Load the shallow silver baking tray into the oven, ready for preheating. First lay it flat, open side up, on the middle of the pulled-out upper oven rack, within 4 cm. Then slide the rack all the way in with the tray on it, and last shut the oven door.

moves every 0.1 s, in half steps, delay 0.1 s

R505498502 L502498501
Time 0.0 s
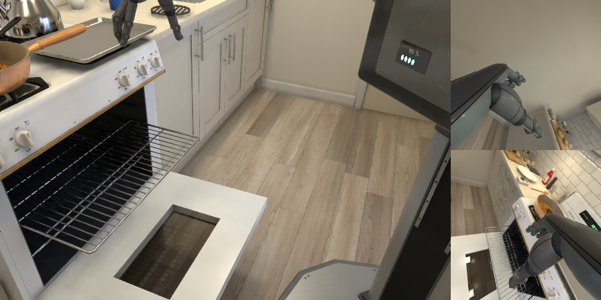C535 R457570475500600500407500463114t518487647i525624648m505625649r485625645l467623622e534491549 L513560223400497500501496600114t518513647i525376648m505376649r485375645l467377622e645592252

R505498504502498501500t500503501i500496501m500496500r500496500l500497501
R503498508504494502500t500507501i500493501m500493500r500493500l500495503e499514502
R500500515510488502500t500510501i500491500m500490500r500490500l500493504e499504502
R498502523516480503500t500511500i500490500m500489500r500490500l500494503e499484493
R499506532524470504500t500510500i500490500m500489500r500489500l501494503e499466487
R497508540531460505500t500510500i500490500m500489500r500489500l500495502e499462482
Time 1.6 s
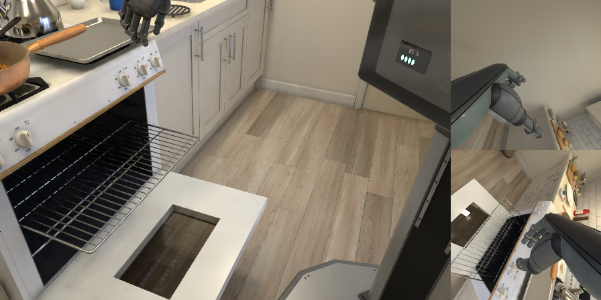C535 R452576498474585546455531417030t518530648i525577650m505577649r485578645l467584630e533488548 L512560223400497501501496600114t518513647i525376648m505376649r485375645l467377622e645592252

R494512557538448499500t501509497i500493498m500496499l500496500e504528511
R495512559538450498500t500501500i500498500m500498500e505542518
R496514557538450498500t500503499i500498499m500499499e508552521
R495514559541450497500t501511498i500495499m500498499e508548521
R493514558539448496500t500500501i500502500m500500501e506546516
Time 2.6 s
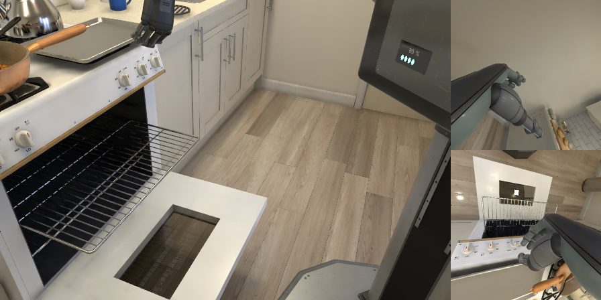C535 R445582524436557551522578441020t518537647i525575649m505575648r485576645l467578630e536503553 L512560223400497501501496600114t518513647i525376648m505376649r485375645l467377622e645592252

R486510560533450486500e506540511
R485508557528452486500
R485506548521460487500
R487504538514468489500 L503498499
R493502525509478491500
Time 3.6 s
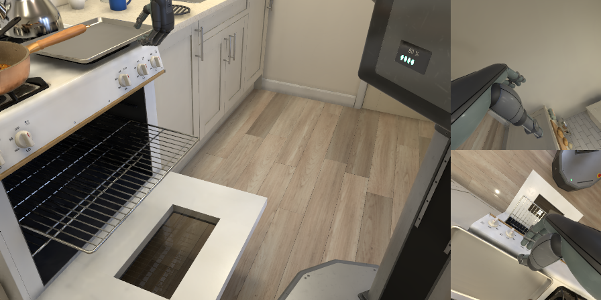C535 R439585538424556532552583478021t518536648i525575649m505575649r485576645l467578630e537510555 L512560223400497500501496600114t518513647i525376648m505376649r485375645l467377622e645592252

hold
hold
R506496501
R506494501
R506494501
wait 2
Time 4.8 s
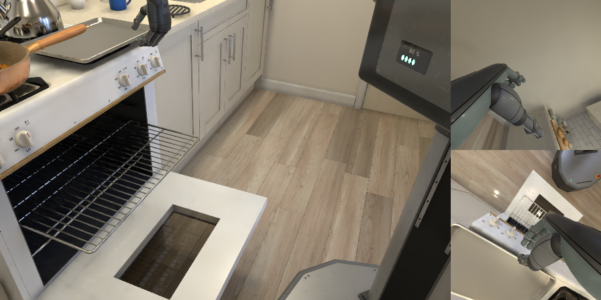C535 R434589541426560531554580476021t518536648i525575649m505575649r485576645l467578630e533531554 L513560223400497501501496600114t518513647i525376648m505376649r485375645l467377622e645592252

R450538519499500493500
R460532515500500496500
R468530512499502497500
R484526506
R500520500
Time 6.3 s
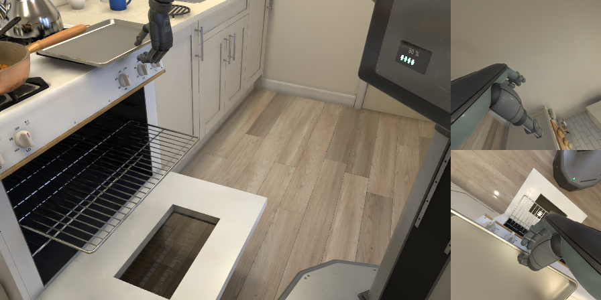C535 R437600540423553534549585479020t518537648i525575649m505575649r485576645l467578630e539535557 L513560223400497500501496600114t518513647i525376648m505376649r485375645l467377622e645592252

R478500519513498534500
R467496525511498529500
R459492528510500522500t500499500
R460492526508500517500t500498501
R465490519505500513500
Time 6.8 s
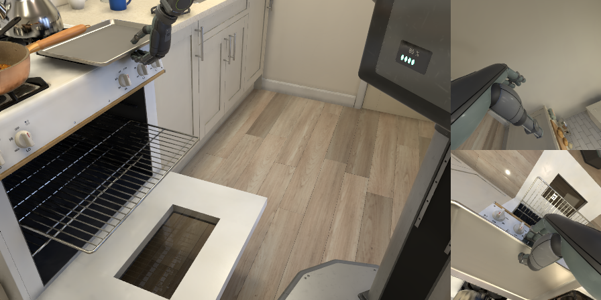C535 R429599545412530538528595488019t518538648i525575649m505575649r485576645l467578630e541540557 L512560223400497500501496600114t518513647i525376648m505376649r485375645l467377622e645592252

R473490516
R482490510502500505500
hold
hold
hold
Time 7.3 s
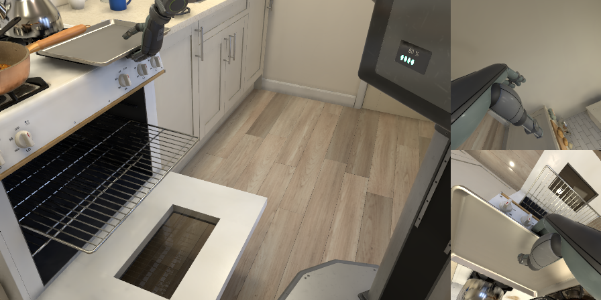C535 R425598548411526538524597489020t518537648i525575649m505575649r485576645l467578630e540543556 L512560223400497500501496600114t518513647i525376648m505376649r485375645l467377622e645592252

hold
hold
hold
R501498498
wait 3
Rt500502500i500499500m500498500r500498500l500498500
Rt500506500i500495500m500494500r500495500l500495500
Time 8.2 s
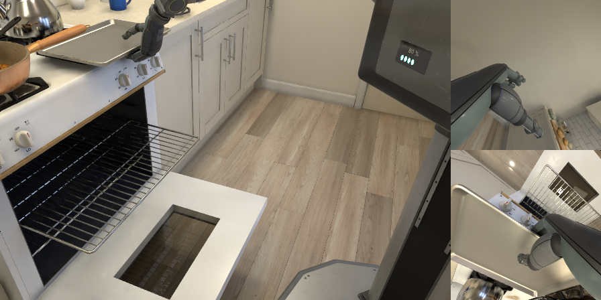C535 R425598547411526538524597489019t518538648i525574649m505574650r485575645l467577630e540544556 L512560223400497500501496600114t518513647i525376648m505376649r485375645l467377622e645592252

Rr500495500l500495500
Rt500506500i500495500m500494500r500495500l501500500
Rt500505500i500495500m500500499r500500499l501501500
Rt500505500i500500499
Rt500505500i500500499
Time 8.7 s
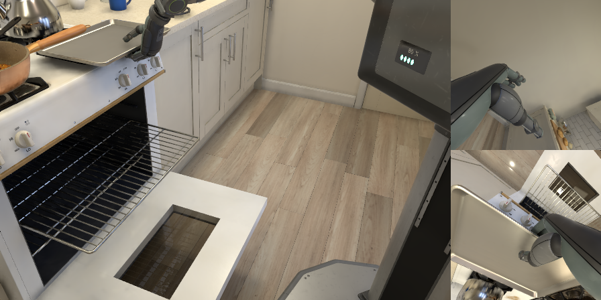C535 R425598547411526538524597490007t518546648i525570650m505571649r485572644l468576630e540544556 L512560224400497500501496600114t518513647i525376648m505376649r485375645l467377622e645592252

R503494499t500502499i500497499m500499499
Rt500507497i500492499m500496499l500499500
Rt501517493i499487497m500493498r500498500
Rt503527487i499481493m500491496r500497499l500498499
Rt504527486i498480492m501491496r500497499l500498499
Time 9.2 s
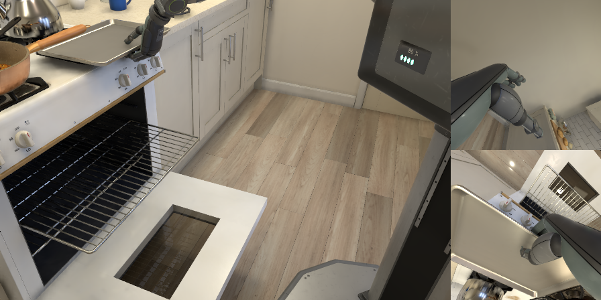C535 R425598547411526538524597490000t518553646i526569650m504570649r485572644l468575630e540544556 L512560224400497500501496600114t518513647i525376648m505376649r485375645l467377622e645592252

Rm501490496r501496499
Rl500499500
Rt504525488
Ri500480492
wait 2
R503494499499500502500
R505492498504500511500
R505488498509500519500
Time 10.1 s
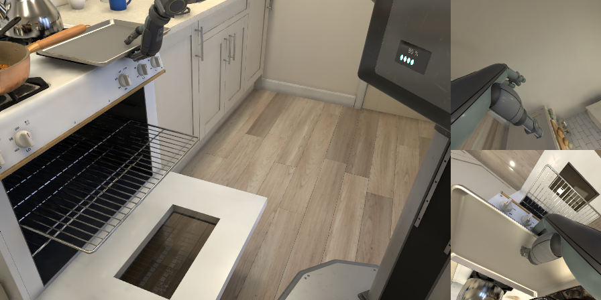C535 R425597547411523539521597491000t518553646i524569650m505569649r486571644l467575630e541544556 L512560224400497500501496600114t518513647i525376648m505376649r485375645l467377622e645592252

R508490497513500530500
R511492496514500537500
R511496494514500541500
R511496494514500541500
R518498490513500539500
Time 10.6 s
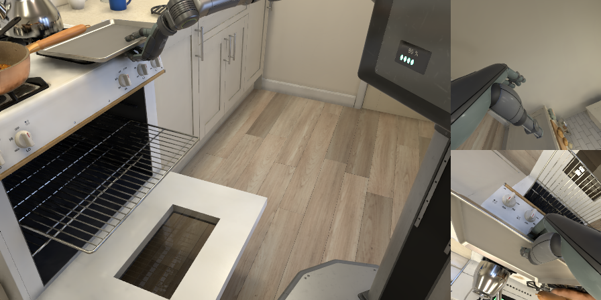C535 R426596547408496540496600501000t518552646i524568649m505569649r486570644l468574630e547552556 L512560224400497501501496600114t518513647i525376648m505376649r485375645l467377622e645592252

R528496486513500534500
R548494476509500524500
R568492465
R587488453
R598488448
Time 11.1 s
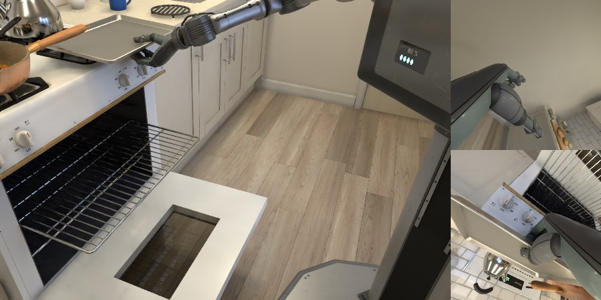C535 R437595541410482539483598506000t518552646i524569650m505569649r486570644l468574630e556557557 L512560224400497501501496600114t518513647i525376648m505376649r485375645l467377622e645592252

R603490446
R605494446
R602496443
R600500438
R594506428
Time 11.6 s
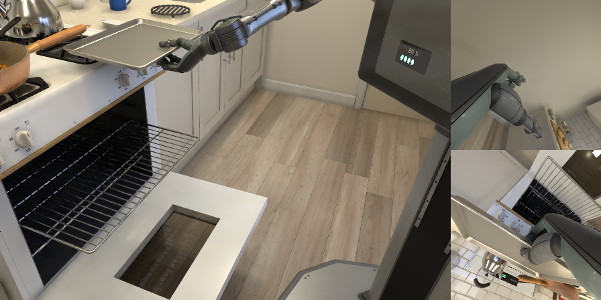C535 R462595527410482539483598506000t518552646i524569650m505569649r486570644l468574630e568558559 L512560224400497500501496600114t518513647i525376648m505376649r485375645l467377622e645592252

R590514422
R577518421502502505500
R563520423500504504500
R550522424
R536526424501502503500
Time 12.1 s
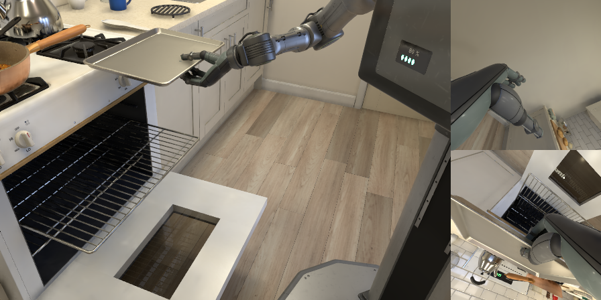C535 R476600510410482541483598506000t518552646i524569650m505569649r486570644l468574630e584590543 L512560223400497500501496600114t518513647i525376648m505376649r485375645l467377622e645592252

R524530423
R515534423
R499538419
R488544415500502504500
R473548409
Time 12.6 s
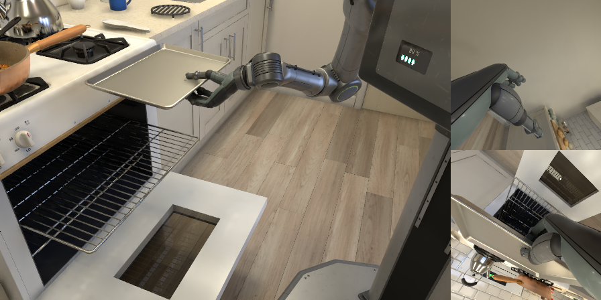C535 R478608495411482541483598506000t518552646i524569650m505569649r486570644l468574630e594618509 L513560223400497500501496600114t518513647i525376648m505376649r485375645l467377622e645592252

R466554404
R464552405
R467548413
R473538429501498503500
R480530447
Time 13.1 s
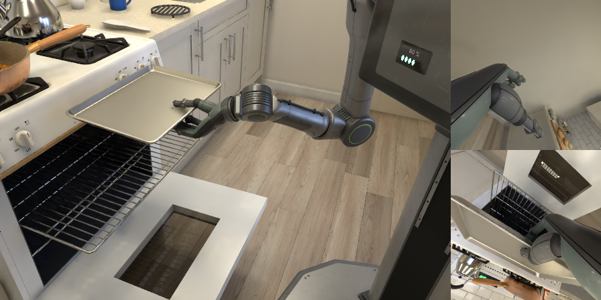C535 R469621473411482542483598507000t518552646i524569650m505569649r486570644l468574630e594630473 L512560223400497500501496600114t518513647i525376648m505376649r485375645l467377622e645592252

R488518468
hold
hold
hold
R501496503
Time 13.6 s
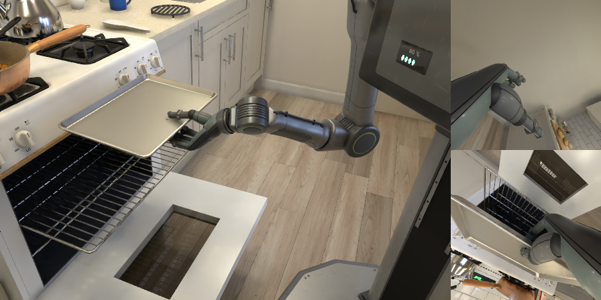C535 R468623470411482541483598506000t518552646i524569650m505569649r486570644l468574630e594630467 L513560223400497500501496600114t518513647i525376648m505376649r485375645l467377622e645592252

R501496503500500504500
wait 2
R501502503 L501504503
R501512503e499516497 L501514503e497518501
R501526503502500505500e499532497 L503526503e497532501
R502538501e498546499 L504538502e499544497
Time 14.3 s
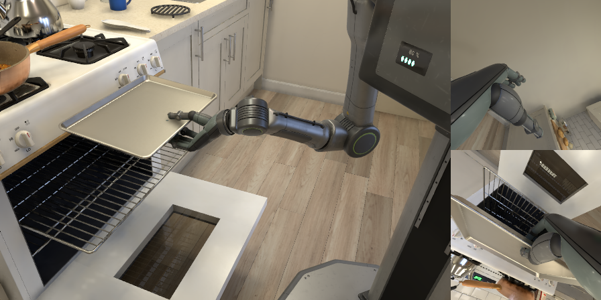C535 R468625470411481541482598506000t518552646i524569650m505569649r486570644l468574630e594632467 L513563223400497500501496600114t518513647i525376648m505376649r485375645l467377622e645594252

R500548500e499550497 L502548501e497552501
R502558501r499499500l500499500e501552498 L502560501e499560508
R501562503e502552501 L501562503e498564510
R501556503e500552500 L503556503e499560506
R501550503e497552501 L503550503e497554503
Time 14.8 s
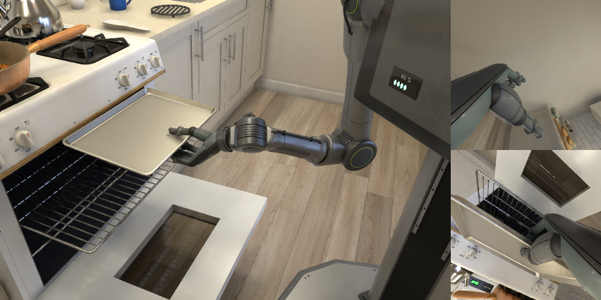C535 R468638470411480541482598507000t518552646i524569650m505569649r485570644l468573630e595644467 L513576223400497500501496600114t518513647i525376648m505376649r485375645l467377622e645607253

R502548501e497552501 L501548503e497552501
R502548501e497552501 L502548501e497554501
R502550501e497552501 L502550501e497554501
R501550503e497552501 L502550501e497554501
R501550503e497552501 L501550503e497554501
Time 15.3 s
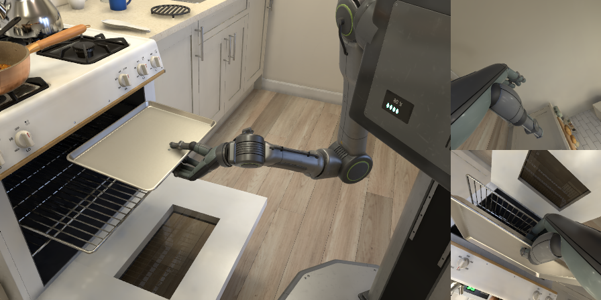C535 R468651470411480541482598507000t518552646i524569650m505569649r485570644l468573630e595656467 L513589223400497500501496600114t518513647i525376648m505376649r485375645l467377622e645619253

R501548503e497552501 L501548503e497554501
R501548503e496552500 L503548503e497554501
R502548501e496552500 L503550503e499554502
R502548501e496552500 L503550503e499554502
R502548501e496552500 L502548501e497552501
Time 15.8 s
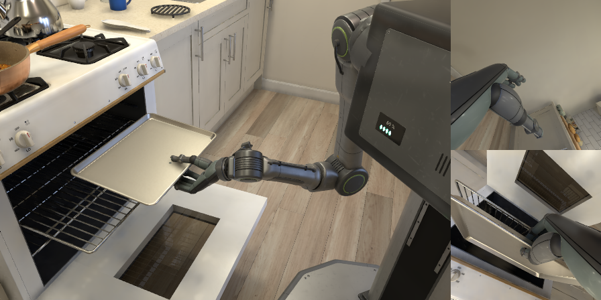C535 R468663470411481541482598507000t518552646i524569650m505569649r485570644l468573630e595668467 L513601223400497500501496600114t518513647i525376648m505376649r485375645l467377622e645631253

R499548502e497552501 L502548501e497554501
R499548502e496552500 L502548501e498552499
R501544503e496552500 L501544503e496550498
R502536501e493552501 L501536503e496544494
R502522501e496538500 L501524503e496532494
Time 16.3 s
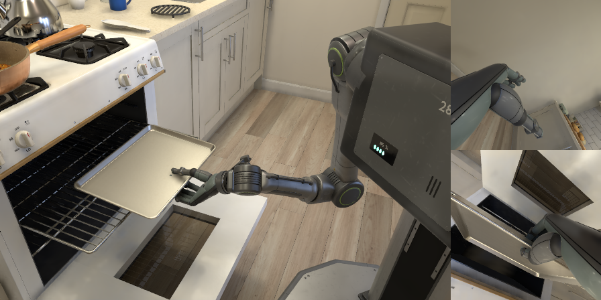C535 R468673470411481541482598507000t518552646i524569650m505569649r485570644l468573630e594679467 L513610223400497500501496600114t518513647i525376648m505376649r485375645l467377622e645642252

hold
R501500503
hold
hold
hold
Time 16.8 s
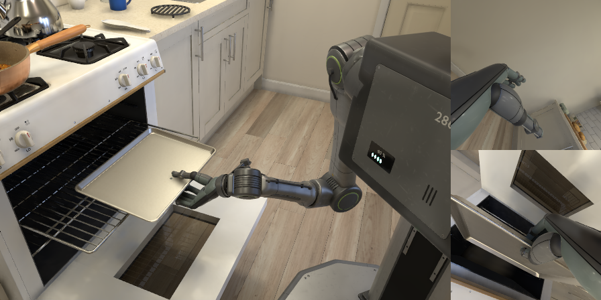C535 R468674470411480541481598507000t518552646i524569650m505569649r485570644l468573630e594682467 L513612223400497500501496600114t518513647i525376648m505376649r485375645l467377622e645643252

hold
R485506509499500502500
R469514515498500499500
R455520522499500497500
R455524522499500497500
R468524518499500497500t503525488r500498499l500499500
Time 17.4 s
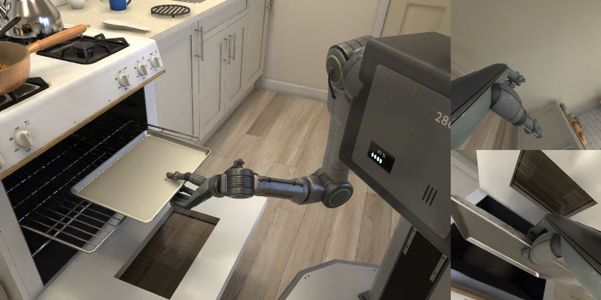C535 R461679473411484542485599506000t518552646i524569650m505569649r485570644l468573630e586682474 L512612223400497500501496600114t518513647i525376648m505376649r485375645l467377622e645643252

R482522512
R491520505
R497520503
R499514502
hold
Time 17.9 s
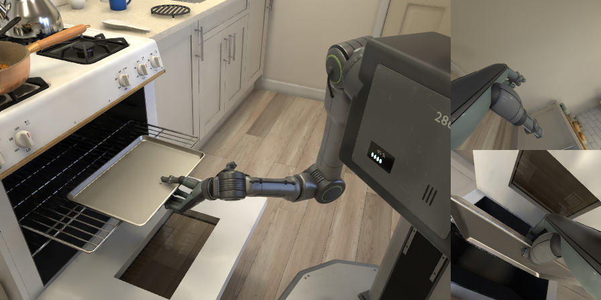C535 R459684474410485542486599505000t518552646i524569650m505569649r485570644l468572630e584682476 L513612223400497500501496600114t518513647i525376648m505376649r485375645l467377622e645643252

hold
hold
R499496502
hold
R497496503
R498498504
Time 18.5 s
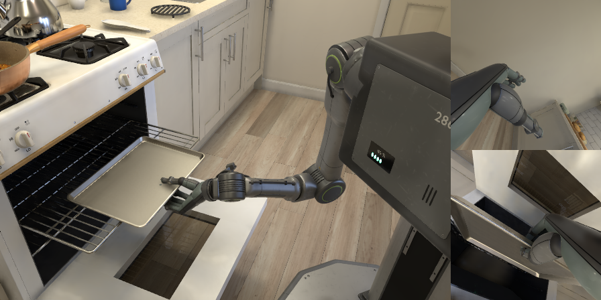C535 R459684474410485541486599505000t518552646i524569650m505569649r485570644l468572630e584682477 L513612223400497500501496600114t518513647i525376648m505376649r485375645l467377622e645643252

hold
hold
hold
R499498502498500499500t502519491i500485494m500493496r500499500
Rt501507498i500495499m500497499
R499498502500500500500t500499500i500501500m500501500r500501500
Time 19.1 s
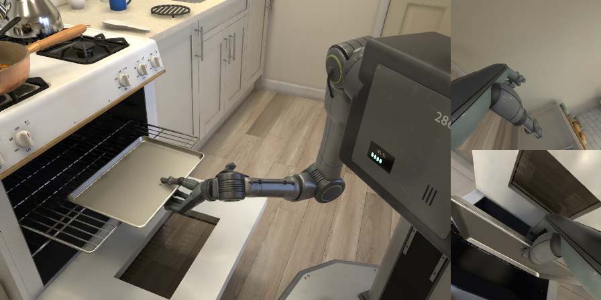C535 R459684475410486542487599505000t518552646i525568649m505569648r484570644l468572630e583682477 L513612223400497500501496600114t518513647i525376648m505376649r485375645l467377622e645643252

R502498501l500501500
Ri500501500m500501500r500501500l500502500
Rt500499500r500501500
Rt500497500i499502500m500502500r500503500l500504500
Rt500489500i499506499m500506500r500507500l500507500
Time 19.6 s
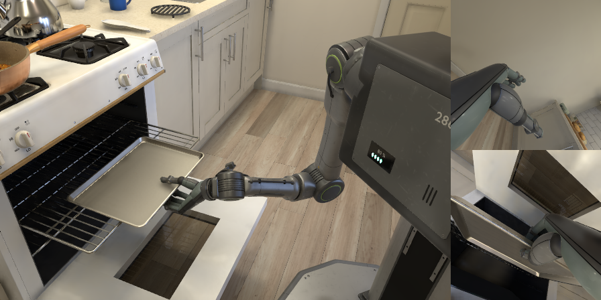C535 R459684475410486541487599505004t518550647i525572650m505572649r484572644l468574630e584682477 L513612223400497500501496600114t518513647i525376648m505376649r485375645l467377622e645644252

Rt500485501i500510499m500511500r500510500l500510500
Rt500486501i501508499r501509500l499509500
Rt500491501i501503500m500504500r501505500l499504500
R501500503m500499500r500501500
Rm500497500r500498500l500498500
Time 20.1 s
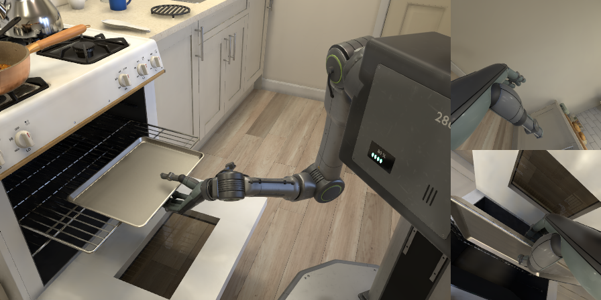C535 R459684475410485541486599505030t518533648i525581649m505582649r485583644l467585630e584682477 L513612223400497500501496600114t518513647i525376648m505376649r485375645l467377622e645644252

Rl500498500
hold
R502498501499500497500
R504496500500500496500
R505494498498500495500
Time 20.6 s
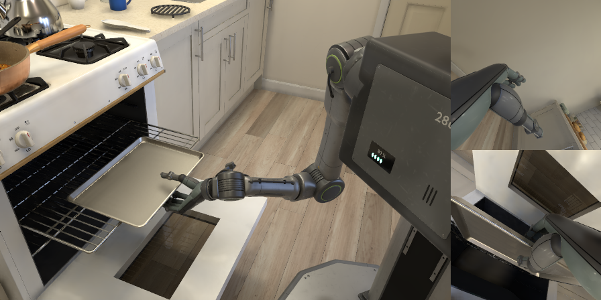C535 R459684475410487541488599505030t518532648i525580649m505580649r485581644l467583630e583682477 L513612223400497500501496600114t518513647i525376648m505376649r485375645l467377622e645644252

R508494497498498495500
R521494492498492495500
R538496484499486493500
R558496473499478493500
R569498468499472493500
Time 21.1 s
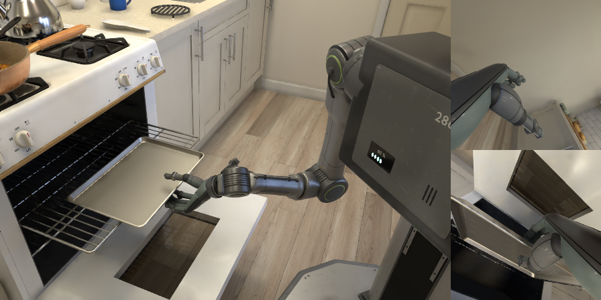C535 R466683470406493533493600503030t518532648i525580649m505580649r485581644l467583630e590681477 L513612223400497500501496600114t518513647i525376648m505376649r485375645l467377622e645644252

R575502466498468495500
R569506468498470495500
R547520479497478497500
R519532491499488497500
R491530505
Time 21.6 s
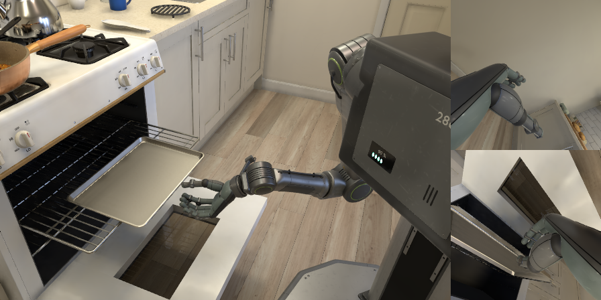C535 R477686464402496517496600500030t518532648i525580649m505580649r485581644l467583630e607678475 L513612223400497500501496600114t518513647i525376648m505376649r485375645l467377622e645644252

R477518512
R469506515
R466502518
R453500521500506500500
R441500524500510500500
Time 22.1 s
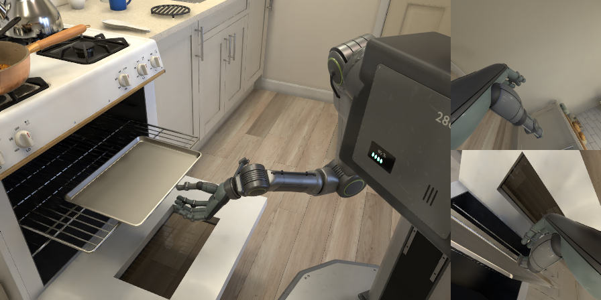C535 R469689468402496518496600501030t518532648i525580649m505580649r485581644l467583630e599679482 L513612223400497500501496600114t518513647i525376648m505376649r485375645l467377622e644644252

R433498527500512500500
R428498529498514499500
R427498531498514499500
R424498532498516499500
R427500531500516500500
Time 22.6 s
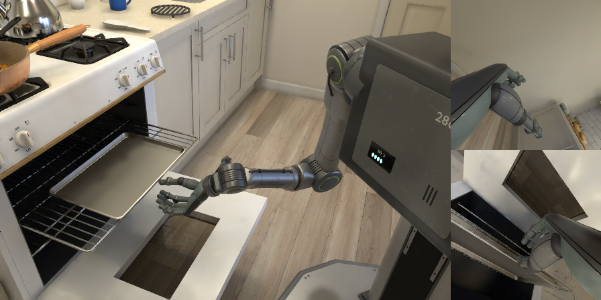C535 R453689474404496528496600501030t518532648i525580649m505580649r485581644l467583630e580679488 L513612223400497500501496600114t518513647i525376648m505376649r485375645l467377622e645644252

R428498529500516500500t501499500
R436498526499514497500
R444498523498512499500
R454498519498510499500
R462498516500508500500
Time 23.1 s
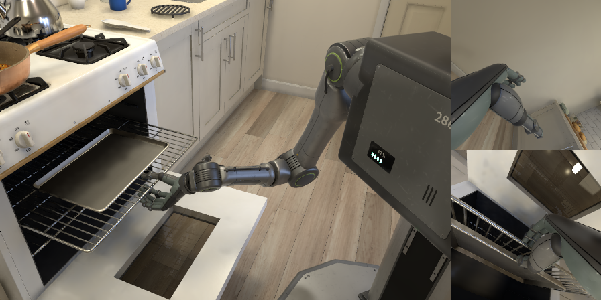C535 R441689480407496537496600501030t518532648i525580649m505580649r485581644l467583630e563677490 L513612223400497500501496600114t518513647i525376648m505376649r485375645l467377622e645643252

R475498511500506500500t500500501
hold
Rt499499501
hold
Rt499499500
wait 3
R502500501t500500499
hold
hold
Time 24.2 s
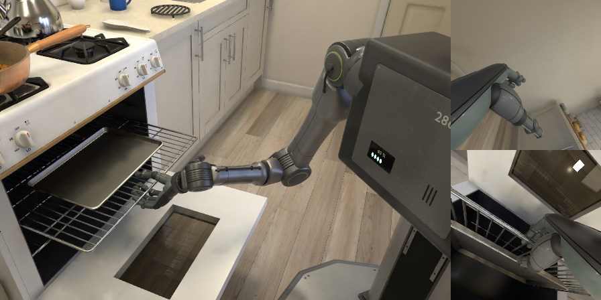C535 R438689481408496540496600501031t518531648i525580649m505580649r485581644l467583630e560677490 L513612223400497500501496600114t518513647i525376648m505376649r485375645l467377622e645643252

hold
R520500494
R543498487
R572496477
R587494471500500500500
R595494468
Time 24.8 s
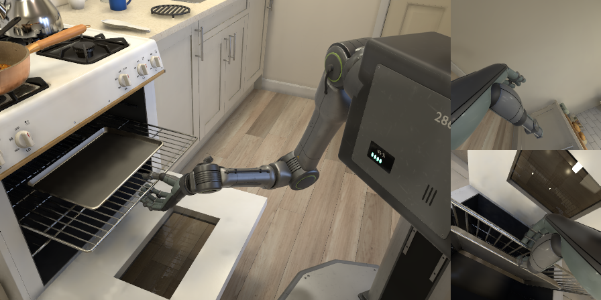C535 R450688476408497539497600501031t518531648i525580649m505580649r485581644l467583630e570679486 L513612223400497500501496600114t518513647i525376648m505376649r485375645l467377622e645643252

R592488471
R568470480
R538456489
R502458501
R478472510
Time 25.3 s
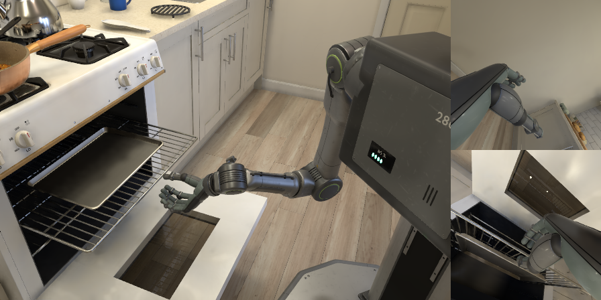C535 R461682473408497539497600501031t518531648i525580649m505580649r485581644l467583630e581681479 L513612223400497500501496600114t518513647i525376648m505376649r485375645l467377622e645644252

R463486519
R456494520
R441498528
R424498534
R403498544
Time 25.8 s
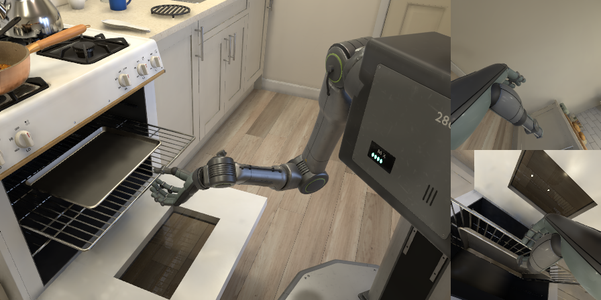C535 R450681478408496540497600501031t518531648i525580649m505580649r485581644l467583630e569679487 L513612223400497500501496600114t518513647i525376648m505376649r485375645l467377622e645644252

R393498548
R388496550
R388496550
R388496550
R390496549
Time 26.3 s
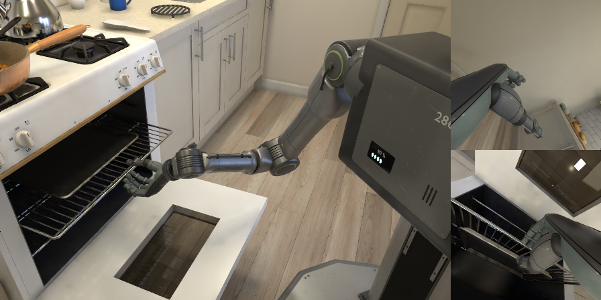C535 R426681488408496540496600502030t518531648i525580649m505579649r485581644l467583630e547670499 L513612223400497500501496600114t518513647i525376648m505376649r485375645l467377622e645643252

R390496549
R393498548
R403498544
R419498538
R439496528
